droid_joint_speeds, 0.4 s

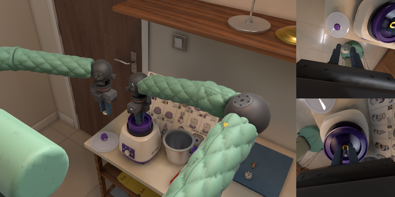R joints 110 7 -110 96 -72 71 -8, 694 202 194, 0 0 -100, 100 1 0, 16. L joints 121 65 -116 126 101 -85 60, 606 323 247, 0 0 -100, 4 -100 0, 26. Torso joints 692. Base. Camera -12 -413 1039, 62 50 -61, 63 -78 0

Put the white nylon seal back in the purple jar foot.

[-0.01, 0.00, 0.00, -0.01, 0.01, 0.01, -0.01, 0.69, 0.00, 0.00, 0.00, 0.00, 0.00, 0.00, 0.00, 1.00, 0.000, 0.000, 0.000, 0.000]
